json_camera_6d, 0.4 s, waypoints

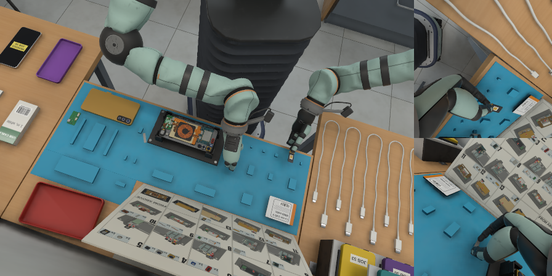R 74 68 735, 9 41 91, -31 88 -37, 6, tips 12 26 104, 13 53 105, 5 38 52. L 240 33 742, -45 84 -30, 13 -28 -95, 0, tips 14 -34 104, 14 -44 105, 5 -38 52. Base. Camera 724, 8 -36 -93
{"right": {"position": [0.074, 0.068, 0.735], "rotation": [0.947, 0.246, -0.208, -0.308, 0.877, -0.367], "gripper": 0.006, "thumb": [0.012, 0.026, 0.104], "index": [0.013, 0.053, 0.105], "middle": [0.005, 0.038, 0.052]}, "left": {"position": [0.240, 0.033, 0.742], "rotation": [0.885, 0.466, -0.018, 0.126, -0.276, -0.953], "gripper": 0.000, "thumb": [0.014, -0.034, 0.104], "index": [0.014, -0.044, 0.105], "middle": [0.005, -0.038, 0.052]}, "base": [0.000, 0.000, 0.000]}

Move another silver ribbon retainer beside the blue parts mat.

{"right": {"position": [0.073, 0.069, 0.737], "rotation": [0.946, 0.242, -0.216, -0.309, 0.878, -0.366], "gripper": 0.000, "thumb": [0.013, 0.032, 0.102], "index": [0.014, 0.046, 0.103], "middle": [0.005, 0.038, 0.053]}, "left": {"position": [0.240, 0.034, 0.742], "rotation": [0.885, 0.465, -0.019, 0.125, -0.276, -0.953], "gripper": 0.000, "thumb": [0.015, -0.043, 0.101], "index": [0.015, -0.035, 0.101], "middle": [0.005, -0.038, 0.052]}, "base": [0.000, 0.000, 0.000]}
